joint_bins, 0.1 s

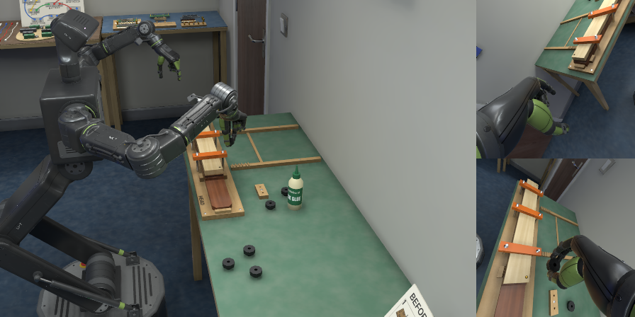R joints 92 55 -72 92 108 -76 -27, 504 -218 157, 1 -1 -100, 43 90 0, 23, tips 15 28 124, 23 66 125, 6 66 125, -10 43 56, -22 41 51. L joints 134 98 -109 107 105 -80 -21, 371 438 151, 1 0 -100, -84 55 0, 49, tips 15 -3 125, 15 -90 126, 6 -44 74, -10 -40 66, -21 -39 60. Torso joints 337. Base. Camera 235 -1685 916, 17 86 -48, 98 -20 0

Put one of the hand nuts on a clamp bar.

127 114 129 126 128 128 128 21 128 128 128 128 128 128 128 128 128 128 128 128 128 128 128 128 128 128 128 128 128 128 129 128 128 128 128 128 128 128 128 128 128 128 128 128 128 128 128 128 128 128
